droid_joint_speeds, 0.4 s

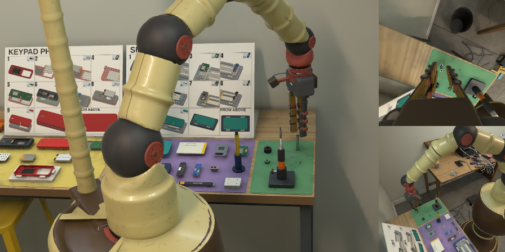R joints -22 36 24 75 0 45 36, 655 247 76, 0 0 -100, -25 -97 0, 25. Torso joints 255. Camera -351 -1052 1021, 39 78 -49, 87 -49 -10

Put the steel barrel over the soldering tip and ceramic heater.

[0.00, 0.02, 0.01, -0.01, 0.00, -0.01, 0.00, 0.81, 0.000]
